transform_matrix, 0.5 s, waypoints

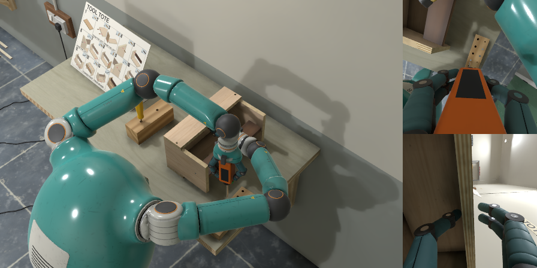R 524 35 174, -2 100 1, 0 -1 100, 29, tips 0 -24 146, 12 23 146, -12 23 146. L 361 -211 219, 0 0 -100, 35 -94 0, 35, tips 0 26 144, 12 -26 146, -12 -26 146. Base. Camera -410 -891 1605, 46 47 -76, 69 -72 -3
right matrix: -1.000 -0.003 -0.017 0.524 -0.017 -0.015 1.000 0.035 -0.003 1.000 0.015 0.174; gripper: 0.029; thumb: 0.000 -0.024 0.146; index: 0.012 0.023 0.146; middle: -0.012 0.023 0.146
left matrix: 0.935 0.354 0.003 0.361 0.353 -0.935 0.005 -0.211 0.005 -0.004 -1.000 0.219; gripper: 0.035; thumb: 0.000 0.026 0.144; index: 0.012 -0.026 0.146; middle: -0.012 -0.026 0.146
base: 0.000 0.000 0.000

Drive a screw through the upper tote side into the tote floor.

right gripper: 0.030
left matrix: 0.941 0.337 -0.003 0.359 0.337 -0.941 -0.001 -0.215 -0.003 0.000 -1.000 0.194; gripper: 0.020; thumb: 0.000 -0.010 0.127; index: 0.012 0.002 0.136; middle: -0.012 0.004 0.134
